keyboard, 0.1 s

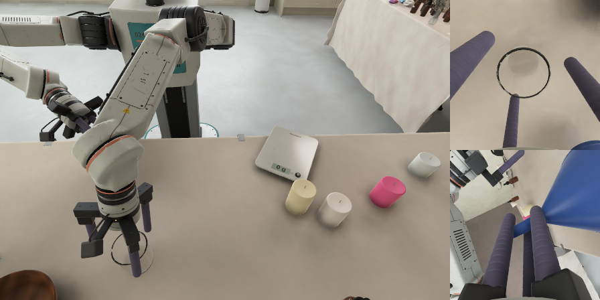R -296 440 428, 77 35 -54, -52 83 -21, 26. L -193 517 188, -7 96 -27, -99 -9 -5, 107. Camera 603, 2 73 68, 100 -3 0

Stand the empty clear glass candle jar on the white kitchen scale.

R> x10 L> f7 x7
